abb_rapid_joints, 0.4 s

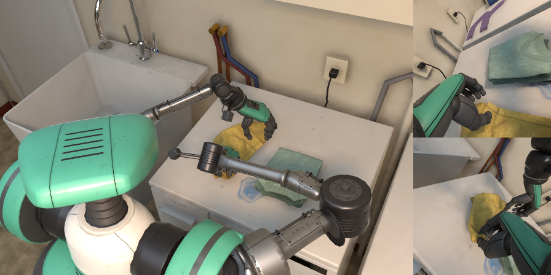R joints 98 36 -100 125 -133 74 -98, 434 -2 903, 1 0 -100, 97 26 0, 0, tips 16 48 121, 19 60 126, 4 55 124, -12 53 122, -28 55 109. L joints 76 14 -61 66 73 -66 -20, 614 -40 911, 0 0 -100, -47 88 0, 36, tips 15 -22 124, 21 -73 125, 4 -73 125, -12 -73 122, -28 -75 109. Torso joints 232. Base. Camera -197 -417 1831, 57 40 -71, 50 -86 -9
T_ROB_R: MoveAbsJ [98.4,35.5,-99.9,124.8,-132.6,74.4,-97.6], vmax, fine, tool0;
T_ROB_R: g_MoveTo 0.0;
T_ROB_R: Set_thumb [16.4,47.7,120.6];
T_ROB_R: Set_index [19.2,60.4,125.5];
T_ROB_R: Set_middle [4.3,54.5,123.7];
T_ROB_R: Set_ring [-12.3,52.8,121.7];
T_ROB_R: Set_little [-27.6,54.5,109.4];
T_ROB_L: MoveAbsJ [76.2,13.6,-60.6,65.6,72.7,-66.2,-20.2], vmax, fine, tool0;
T_ROB_L: g_MoveTo 35.8;
T_ROB_L: Set_thumb [15.0,-21.8,123.9];
T_ROB_L: Set_index [20.6,-72.7,125.0];
T_ROB_L: Set_middle [4.4,-72.5,125.1];
T_ROB_L: Set_ring [-12.3,-73.1,121.5];
T_ROB_L: Set_little [-28.0,-74.8,109.4];
Set_torso [232.0];
Set_base [0.0,0.0,0.0];

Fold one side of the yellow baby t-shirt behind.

T_ROB_R: Set_thumb [18.8,69.4,108.6];
T_ROB_R: Set_index [19.5,40.0,117.4];
T_ROB_R: Set_middle [4.8,48.6,120.7];
T_ROB_R: Set_ring [-12.3,52.7,121.7];
T_ROB_R: Set_little [-27.5,54.5,109.4];
T_ROB_L: MoveAbsJ [75.4,13.5,-60.7,65.1,72.4,-65.4,-20.8], vmax, fine, tool0;
T_ROB_L: g_MoveTo 36.2;
T_ROB_L: Set_thumb [15.2,-21.4,123.8];
T_ROB_L: Set_index [20.7,-72.6,125.1];
T_ROB_L: Set_middle [4.4,-73.0,125.2];
T_ROB_L: Set_ring [-13.0,-73.2,121.5];
T_ROB_L: Set_little [-27.9,-74.6,109.4];
